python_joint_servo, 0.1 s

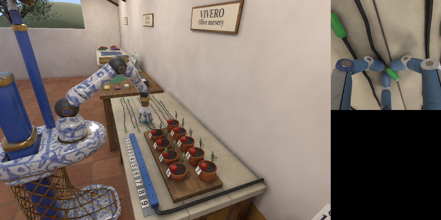R joints -1 50 23 95 -27 40 -90, 534 144 -2, 0 0 -100, -61 79 0, 14, tips 0 -12 131, 14 9 131, -14 9 131. Torso joints 522. Base. Camera 143 -928 680, 41 79 -45, 89 -45 3
arm.servo_j([-0.011, 0.869, 0.397, 1.667, -0.476, 0.706, -1.577])
arm.gripper.move(0.014)
arm.move_thumb(0.000, -0.012, 0.131)
arm.move_index(0.014, 0.009, 0.131)
arm.move_middle(-0.014, 0.009, 0.131)
torso.move(0.522)
base.move(0.000, 0.000, 0.000)

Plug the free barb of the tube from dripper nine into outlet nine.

arm.servo_j([-0.014, 0.881, 0.393, 1.663, -0.478, 0.702, -1.575])
arm.gripper.move(0.015)
arm.move_thumb(0.000, -0.010, 0.133)
arm.move_index(0.016, 0.009, 0.133)
arm.move_middle(-0.015, 0.009, 0.132)
